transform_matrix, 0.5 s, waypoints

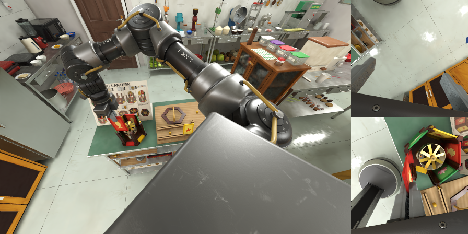R 566 -134 287, -1 0 -100, 67 -74 -1, 3. L 484 411 498, 0 0 -100, 0 100 0, 110. Base. Head -49 51. Camera 100 -56 747, 41 -48 -78, -76 -65 0
right matrix: 0.740 0.673 -0.007 0.566 0.673 -0.740 0.004 -0.134 -0.003 -0.008 -1.000 0.287; gripper: 0.003
left matrix: -1.000 0.000 0.000 0.484 0.000 1.000 0.000 0.411 0.000 0.000 -1.000 0.498; gripper: 0.110
base: 0.000 0.000 0.000
head: -0.863 0.892

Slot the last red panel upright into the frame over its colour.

right matrix: 0.742 0.670 -0.004 0.569 0.670 -0.742 -0.001 -0.133 -0.004 -0.002 -1.000 0.264; gripper: 0.000
left matrix: -1.000 0.000 0.000 0.483 0.000 1.000 0.000 0.409 0.000 0.000 -1.000 0.498
